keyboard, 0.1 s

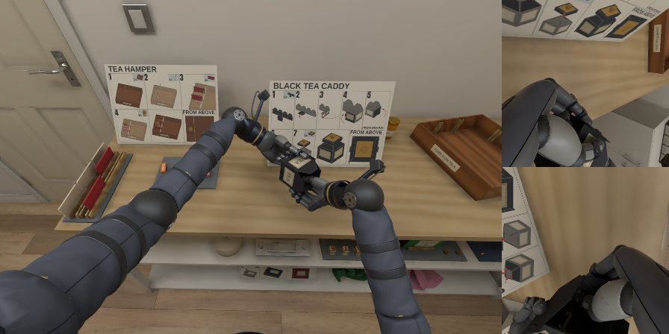R 138 512 420, -64 17 75, 25 97 -1, 0, tips 14 43 123, 20 54 125, 3 51 125, -12 48 122, -28 50 110. L 151 461 450, 79 6 -62, -32 -80 -50, 13, tips 18 -21 124, 17 -55 122, 7 -44 63, -10 -41 57, -22 -41 52. Camera 640, 0 74 67, 100 0 0

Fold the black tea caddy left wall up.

R> thumb -1 -1 1 L> r1 e2 l1 x13 thumb 0 -1 0
